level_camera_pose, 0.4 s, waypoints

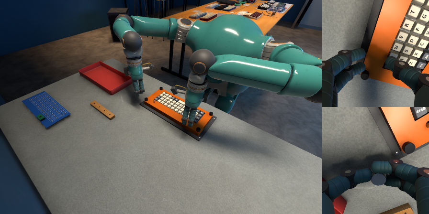R -105 453 572, -1 100 0, 39 1 -92, 5, tips 0 -12 129, 12 3 129, -12 16 132. L 118 441 397, 0 100 0, 40 0 92, 29, tips 0 23 145, 12 -23 146, -12 -22 147. Base. Camera 501, 1 69 72, 100 -1 0
R474613393499600500539501408005t500500500i500500500m500500500 L530610349500600500540500592029t500500500i500500500m500500500 B500500500

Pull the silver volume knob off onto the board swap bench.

R469619396499600501539501408000t500504497i500507504m500488493 L535610344500600500588500547028
